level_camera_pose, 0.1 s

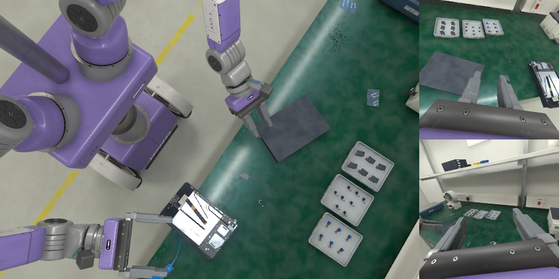R -97 637 -130, 99 9 -8, -7 -4 -100, 94. L 134 780 149, 45 63 -64, -79 -6 -61, 36. Camera 932, 0 99 15, 100 0 0
R476659218599509492493496400094 L534695287545563436421494439036

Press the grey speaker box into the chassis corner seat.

L533697283547566441425495434036
